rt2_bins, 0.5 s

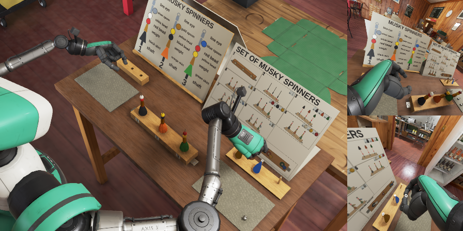R 628 -303 158, 35 2 -94, 14 -99 3, 0, tips 17 35 106, 19 53 108, 7 45 63, -10 42 56, -22 42 51. L 541 257 178, 12 -86 -50, -99 -13 0, 14, tips 15 -27 124, 15 -68 126, 6 -43 74, -10 -40 66, -21 -39 60. Base. Camera -10 -590 1181, 42 43 -80, 72 -69 1

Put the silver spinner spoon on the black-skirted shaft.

0 105 210 159 123 135 168 255 128 128 128 128 128 128 128 128 128 128 128 128 128 128 128 128 128 128 128 128 128 218 128 128 128 128 128 128 128 128 128 128 128 128 128 128 128 128 128 128
